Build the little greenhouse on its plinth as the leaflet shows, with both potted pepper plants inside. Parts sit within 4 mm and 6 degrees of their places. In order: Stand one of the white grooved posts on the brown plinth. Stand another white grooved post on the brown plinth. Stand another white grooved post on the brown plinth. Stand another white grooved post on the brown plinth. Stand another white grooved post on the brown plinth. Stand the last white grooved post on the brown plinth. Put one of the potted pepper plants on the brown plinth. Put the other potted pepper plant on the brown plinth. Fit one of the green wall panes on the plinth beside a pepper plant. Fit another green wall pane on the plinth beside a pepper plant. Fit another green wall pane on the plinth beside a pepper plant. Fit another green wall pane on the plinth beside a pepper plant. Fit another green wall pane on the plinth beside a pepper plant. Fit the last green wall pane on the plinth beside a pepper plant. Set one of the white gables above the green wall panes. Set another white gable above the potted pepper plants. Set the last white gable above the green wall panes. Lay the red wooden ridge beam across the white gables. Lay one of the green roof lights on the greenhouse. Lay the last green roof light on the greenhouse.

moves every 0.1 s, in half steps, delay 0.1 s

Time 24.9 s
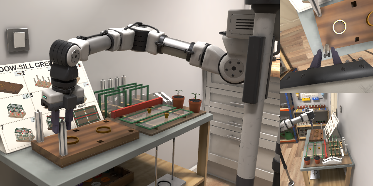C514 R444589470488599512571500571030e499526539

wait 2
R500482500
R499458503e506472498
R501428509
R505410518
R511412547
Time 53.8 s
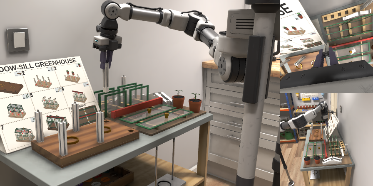C514 R466561564487598512570500572017e557516586

R511558408e476508496
R511572424e476522499
R507574451e479526501
R505564473e485526502
R501542490e493520504
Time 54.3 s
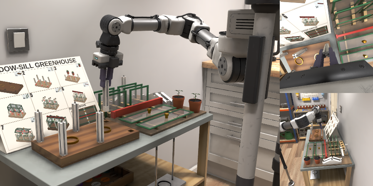C514 R468575545487598512570500572017e553519585

R501520497e498506501
hold
R500500500
hold
hold
hold
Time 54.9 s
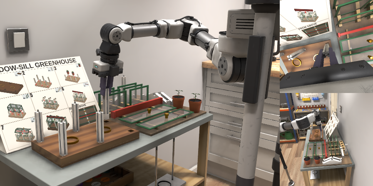C514 R469581544487599512570501572017e552521586

R500506500500502500500
R500514500502502499500
R500520500
R500520500
R500522500
R500526500
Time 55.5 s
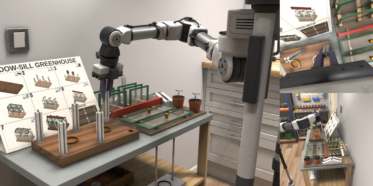C514 R469584544488598513571500571017e551523586

R500526500
R500520500
R500510500
R500504500
hold
